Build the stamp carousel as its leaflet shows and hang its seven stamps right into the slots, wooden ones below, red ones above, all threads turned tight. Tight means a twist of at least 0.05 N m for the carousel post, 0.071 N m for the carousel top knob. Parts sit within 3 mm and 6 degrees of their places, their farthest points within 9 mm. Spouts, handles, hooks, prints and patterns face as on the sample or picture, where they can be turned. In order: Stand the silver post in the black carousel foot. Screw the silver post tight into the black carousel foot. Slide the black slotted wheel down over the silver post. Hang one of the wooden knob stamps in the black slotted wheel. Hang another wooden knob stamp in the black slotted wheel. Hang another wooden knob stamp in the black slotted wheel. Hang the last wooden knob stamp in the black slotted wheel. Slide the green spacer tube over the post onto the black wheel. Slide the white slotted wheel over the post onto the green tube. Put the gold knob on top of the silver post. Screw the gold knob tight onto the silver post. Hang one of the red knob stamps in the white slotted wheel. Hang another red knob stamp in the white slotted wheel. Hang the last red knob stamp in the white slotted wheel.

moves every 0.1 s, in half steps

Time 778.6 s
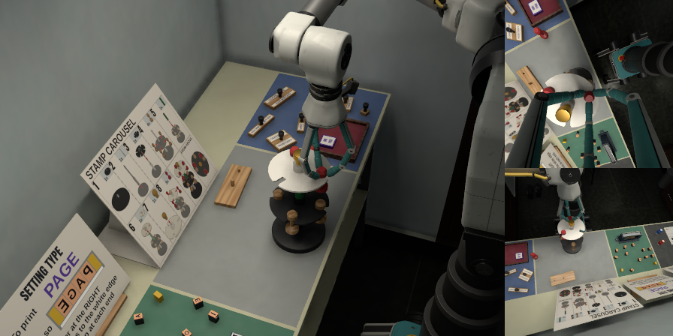C545 R526730481500600500525500403018t500485699i513508699m487508699e557656563

Rt500502499i496498499m503498499
Rt500499500i501500500m499500500
Rt500499500i501501500m499501500
Rt500498500i502501500m499501500
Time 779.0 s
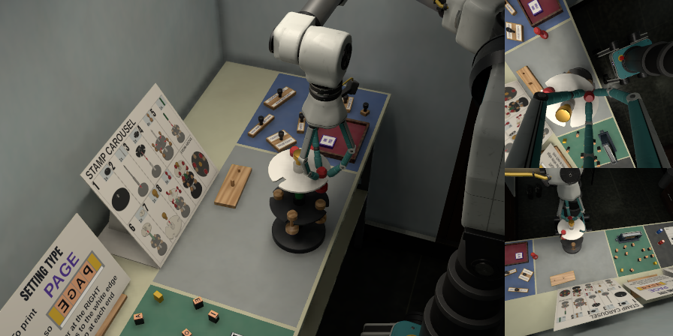C545 R526730481500600500525500403021t500484699i515509699m485509699e557656563

R501496498t500498500i502501500m498501500
R501488498t500494500i505503500m495503500
R501478498t500492500i507504500m493504500
R502458500500498500500t500493501
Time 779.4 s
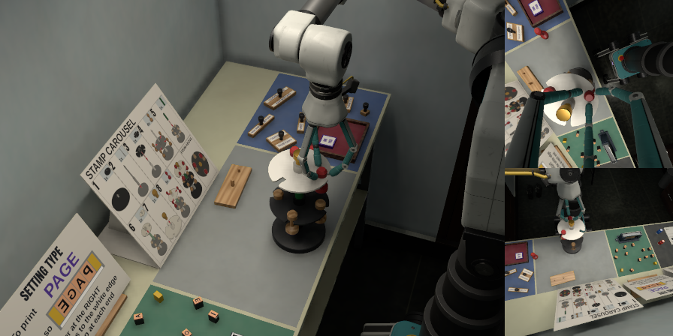C545 R526729481500600500525500403033t500477699i520512699m480512699e557656563

R506442507500492500500m497502500
R513436528500478500500
R519446553500462500500
R522476585500450500500
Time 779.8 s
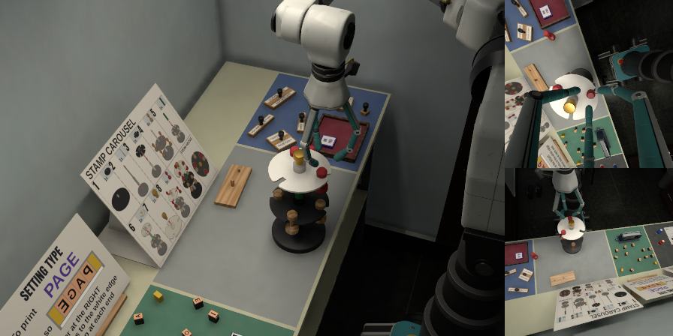C545 R527721485500600500534500406040t500473700i523514700m477513699e562652566

R520508610500446500500
R515540626500448500500e638528554
R508562632502454500500
R501578629502458500500
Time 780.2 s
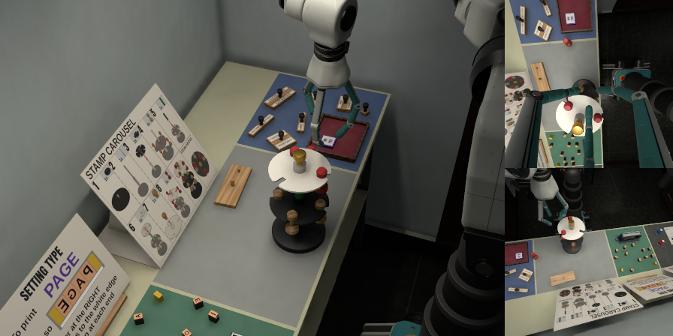C545 R529723501500600500556500417040t500473700i523514700m477513699e581655575

R496588624502460500500
R493594621502460500500
R490598617502460500500
R489602613502456500500
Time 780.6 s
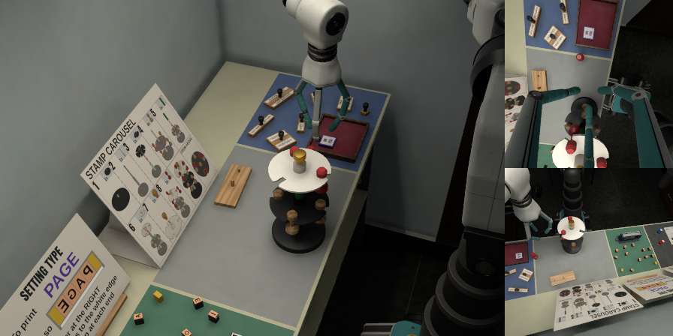C545 R528737520501600500573499431040t500473700i523514700m477513699e596661578

R490606609502454501500
R489608595502456501500
R493606578500462502500e525524500
R495588550500472502500
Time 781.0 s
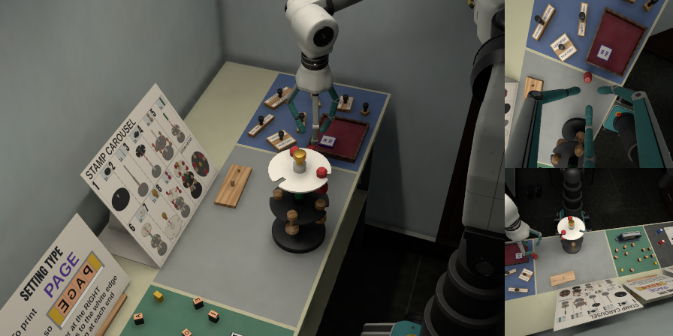C545 R526756539501600500588499452040t500473700i523514700m477513699e602666579

R498566527
R500536510
hold
hold
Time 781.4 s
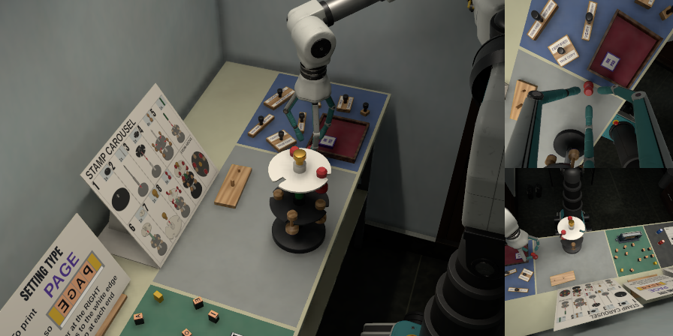C545 R525765542500600500591500459040t500473700i523514700m477513699e603668579

hold
hold
R499504496t500503500i498498500m502499500
R499512496t500503499i497498499
R499524496t500507498i492495498m508495498
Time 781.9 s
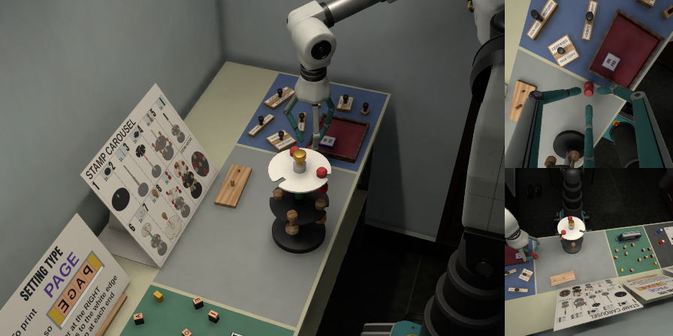C545 R525766542500600500591500459036t500476699i521512699m479513699e602668579

R500532498502500500500t500502500i498499500m502498500
R500532498t500503500i497498500m503498500
R500526498t500499501i502501501m498501501
R501516498
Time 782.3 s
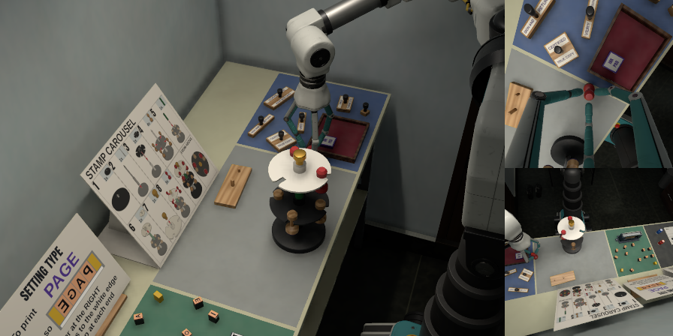C545 R525771542500600501591500459028t500480699i517510699m482510699e601670578

hold
hold
hold
hold
Rt500505500i496498500m504498500
